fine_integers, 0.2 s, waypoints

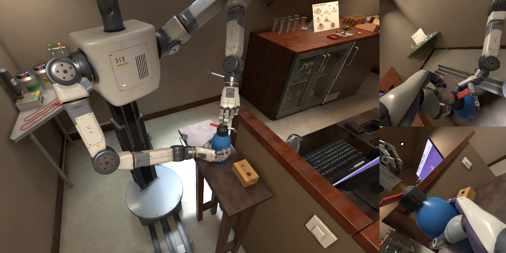R 419 230 109, 0 100 -8, 100 0 0, 89, tips 15 -3 125, 21 104 124, 4 99 126, -12 101 123, -28 105 101. L 423 226 279, 0 0 -100, -59 81 0, 39, tips 15 -20 124, 24 -73 125, 6 -74 125, -10 -40 66, -21 -39 60. Base. Camera 812 -323 820, -56 50 -66, 68 73 -3
41948,23044,10879,-12698,-12715,-11708,8905,1470,-258,12549,2095,10357,12441,380,9936,12634,-1244,10055,12279,-2800,10488,10127,42256,22584,27930,9761,-29804,26,3873,1501,-1983,12449,2393,-7347,12535,640,-7365,12513,-978,-4002,6554,-2119,-3871,5962,0,0,0

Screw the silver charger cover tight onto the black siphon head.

41946,23075,10827,-12735,-12718,-11659,7424,1538,3235,12646,2017,8243,12831,483,8375,12562,-1201,9298,12384,-2800,10491,10124,42250,22735,27930,14093,-28102,-37,3100,1501,-2383,12449,2393,-6847,12535,640,-6865,12513,-971,-3996,6500,-2084,-3864,5994,-16,8,-1
